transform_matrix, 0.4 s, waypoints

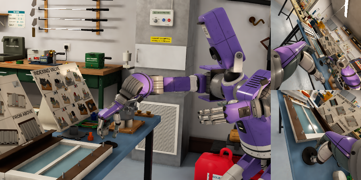R 700 0 923, 0 0 -100, 100 0 0, 18, tips 16 24 124, 16 70 125, 6 44 73, -10 40 66. L 421 284 1081, 33 -93 -18, -92 -36 17, 96, tips 15 12 123, 21 -106 124, 4 -106 125, -13 -107 122. Base. Camera 1173 1318 1373, -40 -90 -18, -92 40 3
right matrix: 0.000 1.000 0.003 0.700 1.000 0.000 -0.003 0.000 -0.003 0.003 -1.000 0.923; gripper: 0.018; thumb: 0.016 0.024 0.124; index: 0.016 0.070 0.125; middle: 0.006 0.044 0.073; ring: -0.010 0.040 0.066
left matrix: 0.222 -0.918 0.330 0.421 -0.107 -0.359 -0.927 0.284 0.969 0.171 -0.177 1.081; gripper: 0.096; thumb: 0.015 0.012 0.123; index: 0.021 -0.106 0.124; middle: 0.004 -0.106 0.125; ring: -0.013 -0.107 0.122
base: 0.000 0.000 0.000

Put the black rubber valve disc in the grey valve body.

right matrix: 0.000 1.000 -0.006 0.700 1.000 0.000 -0.001 0.000 -0.001 -0.006 -1.000 0.906; gripper: 0.022; thumb: 0.015 0.021 0.125; index: 0.015 0.072 0.125; middle: 0.006 0.044 0.074
left matrix: 0.223 -0.918 0.329 0.421 -0.106 -0.359 -0.927 0.284 0.969 0.171 -0.177 1.081
